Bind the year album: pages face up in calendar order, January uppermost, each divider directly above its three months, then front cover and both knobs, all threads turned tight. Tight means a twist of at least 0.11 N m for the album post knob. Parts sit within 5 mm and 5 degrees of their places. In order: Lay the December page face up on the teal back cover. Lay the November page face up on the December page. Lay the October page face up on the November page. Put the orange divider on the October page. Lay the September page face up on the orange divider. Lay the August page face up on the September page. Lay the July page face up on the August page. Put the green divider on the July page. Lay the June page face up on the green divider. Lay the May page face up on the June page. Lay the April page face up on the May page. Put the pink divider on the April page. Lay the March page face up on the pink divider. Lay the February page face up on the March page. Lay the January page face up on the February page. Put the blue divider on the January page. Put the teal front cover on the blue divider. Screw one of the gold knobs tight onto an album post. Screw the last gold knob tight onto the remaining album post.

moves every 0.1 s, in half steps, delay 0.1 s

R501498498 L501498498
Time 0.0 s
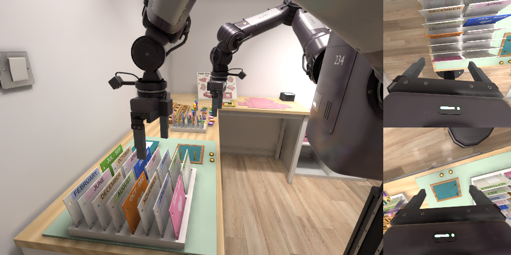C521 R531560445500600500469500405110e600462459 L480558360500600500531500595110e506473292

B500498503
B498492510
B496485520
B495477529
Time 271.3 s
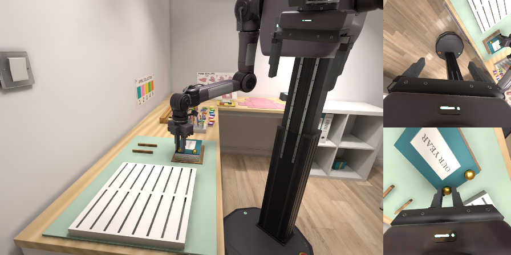C521 R493605443500600500559499419022e570533487 L559516355506598517440490579110e625431323

R502498500500614500500
R502496500500614500500
R502496500500614500500
R502498500500614502500
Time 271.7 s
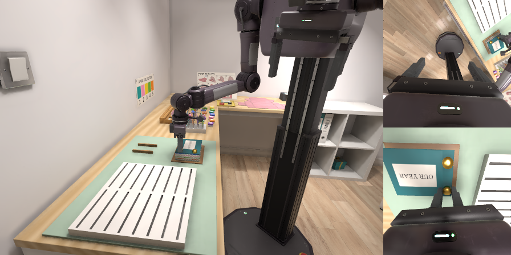C521 R493605443500600499476500403022e573533484 L559516355506598517440490579110e625431323

R500496500500616502500
R500496500500616500500
R500498498498614500500
R500496500500614500500
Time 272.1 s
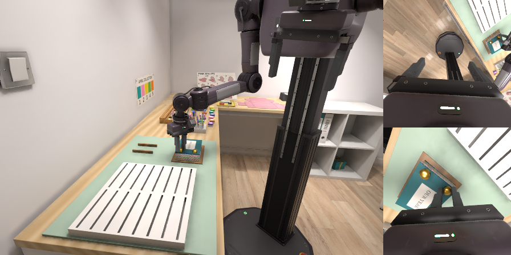C521 R493605443500600500410500457022e573533480 L559516355506598517440490579110e625431323

R500496500500584500500
R500496500500538500500
R500496500
hold
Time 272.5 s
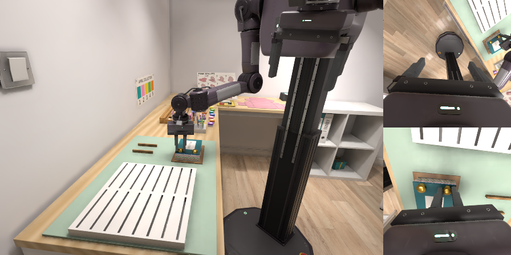C521 R493605443500600500400500495022e572533477 L559516355506598517440490579110e625431323

R500496500500498500510
R500496500500498500506
hold
hold
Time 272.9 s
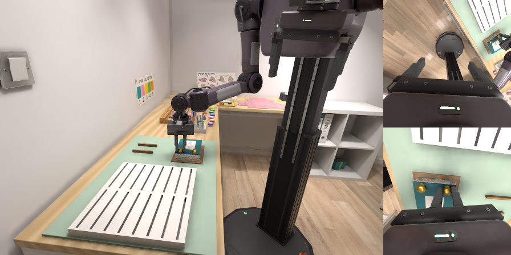C521 R493604443500600500400500494032e572533477 L559516355506598517440490579110e625431323

R503500503
hold
hold
R500500502498472500500
R500500502498426500500
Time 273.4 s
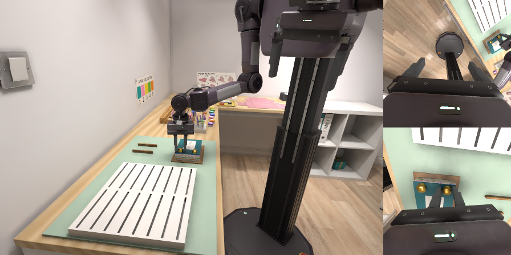C521 R493604443500600500400500491028e572533477 L559516355506598517440490579110e625431323

R502500501500398500500
R500498502500392502500
R500498502500392500500
R502498501500392500500
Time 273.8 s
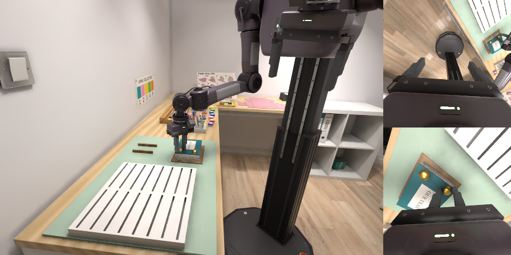C521 R493604443499600500433499426028e573533483 L559516355506598517440490579110e625431323

R502498501498390500500
R500500502500390498500
R500500502500392498500
R500498502500392500500
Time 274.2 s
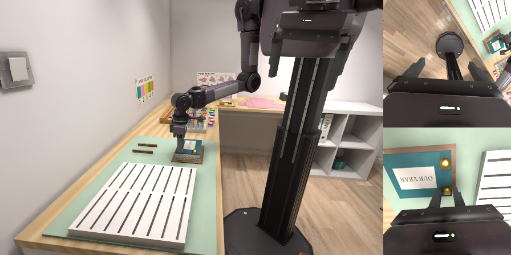C521 R493604443500600500511500401028e572533486 L559516355506598517440490579110e625431323

R502500501498392500500
R502502501498392500500
R502500501500392500500
R500498502500390500500
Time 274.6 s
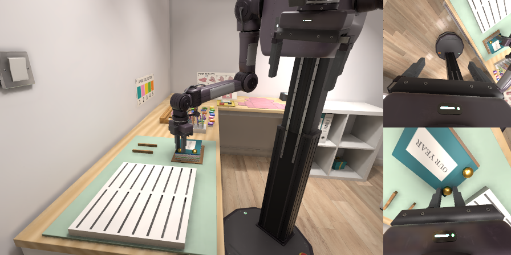C521 R493605443500600500581499441028e568533489 L559516355506598517440490579110e625431323

R500498500500390498500
R500500500500392500500e455500510
R500500502500392500500
R501498504500392500500
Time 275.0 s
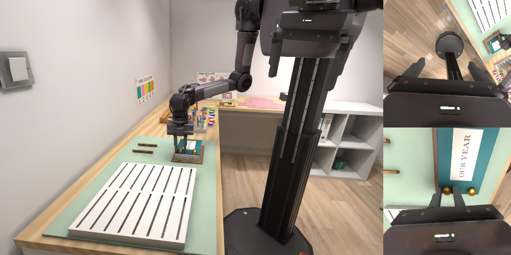C521 R493605443500600501598500520028e560533492 L559516355506598517440490579110e625431323

R502498501500392498500
R502498501500392498472
R502500501500420500500
R502500501500466500500
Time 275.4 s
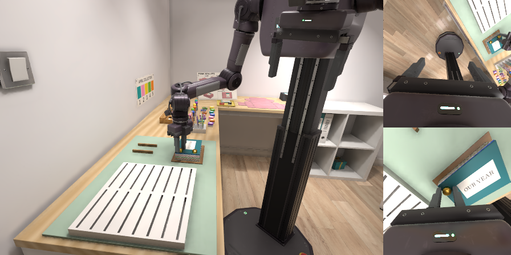C521 R493605443500600501553499585028e549531498 L559516355506598517440490579110e625431323

hold
hold
R502498501500532500500
R502498500500578500500
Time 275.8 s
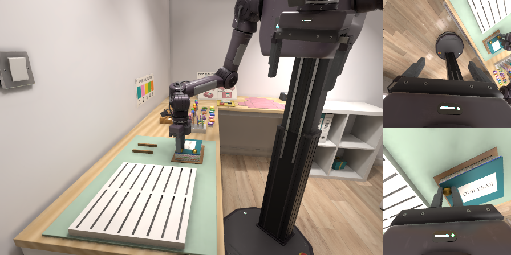C521 R493605443500600501549499587021e550531497 L559516355506598517440490579110e625431323

R502498500500608500500
R502498500498616500500
R502498500500618500500
R502498500500618500500
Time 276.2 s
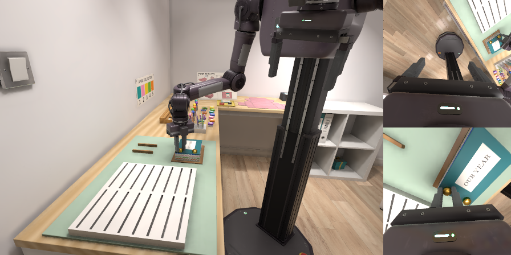C521 R493605443501600500597499526021e561533491 L559516355506598517440490579110e625431323

R502498500500616500500
R502498500500616500500
R500498500500618500500
R500498500500618500500
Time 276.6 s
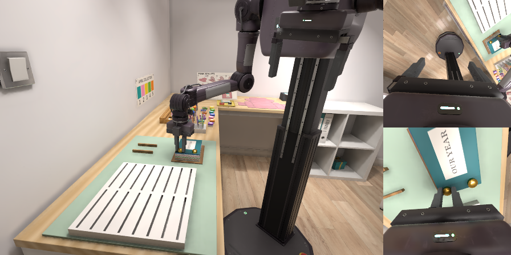C521 R493605443501600500582499442021e568534488 L559516355506598517440490579110e625431323

R500498500500616502500
R500498500500616502500
R500498500500616502500
R500498500500616500500
